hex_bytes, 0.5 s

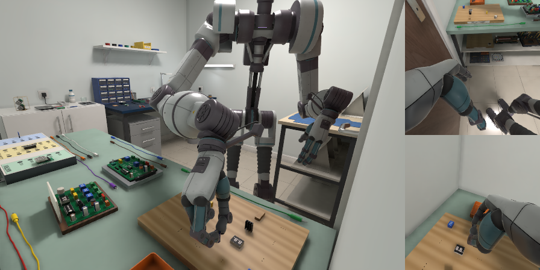R 36 313 318, 25 94 -23, -62 -3 -79, 0, tips 24 44 133, 27 72 135, 9 56 78. L 449 326 837, -23 88 42, 33 -34 88, 119, tips 21 14 152, 30 -130 154, 6 -130 154. Base. Camera 376, 1 31 95, 100 -2 0

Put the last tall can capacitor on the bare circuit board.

24065F59CA1081326BFFF800800800800800800800800800800800800800800800000800800800800800800800800800800800800
